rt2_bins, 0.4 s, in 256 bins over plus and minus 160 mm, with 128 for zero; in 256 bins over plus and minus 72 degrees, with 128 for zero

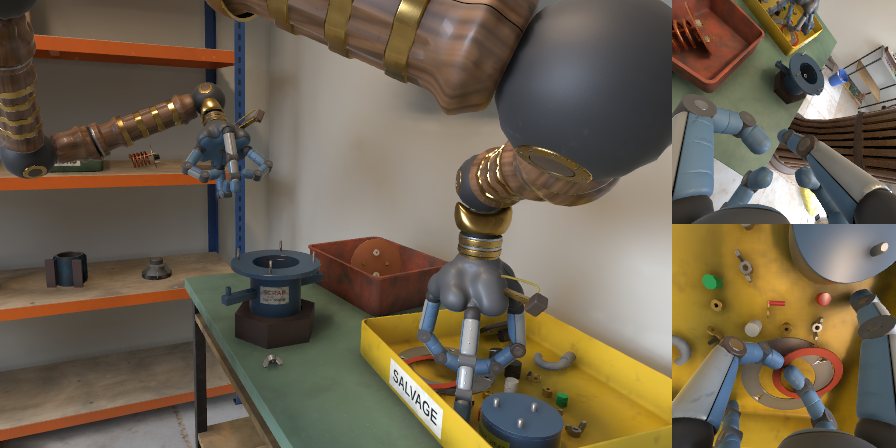R 601 -297 23, 0 0 -100, -62 79 0, 8, tips 0 -14 163, 121 0 174, 0 13 163, -126 0 173. L 499 290 219, -11 -76 -65, -10 -64 76, 14, tips 0 0 178, 34 0 132, 0 -34 132, -34 0 132. Base. Camera 16 -762 401, 57 79 -22, 82 -58 4

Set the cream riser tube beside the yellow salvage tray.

0 128 127 148 128 128 127 226 128 124 128 145 128 118 128 133 128 120 128 123 128 128 128 128 128 128 237 128 128 128 128 128 128 128 128 128 128 128 128 128 128 128
